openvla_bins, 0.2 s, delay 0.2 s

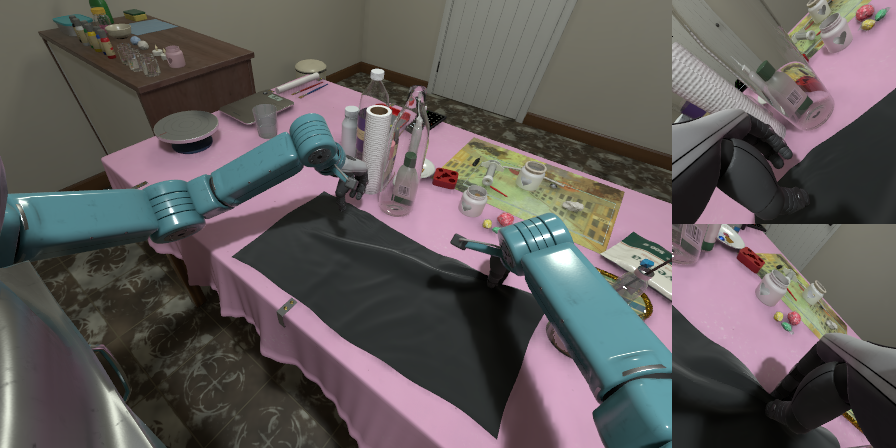R 300 100 620, -2 71 70, 60 -55 57, 0, tips 15 34 124, 17 47 124, 4 44 124. L 32 -55 745, -2 71 71, -60 56 -58, 38, tips 15 -20 124, 21 -74 125, 4 -72 125. Camera 541, 2 -71 -70

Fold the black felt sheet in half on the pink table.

128 131 131 128 128 128 1 128 128 128 128 128 128 128 128 128 131 128 128 128 128 128 113 128 128 128 128 128 128 128 128 128
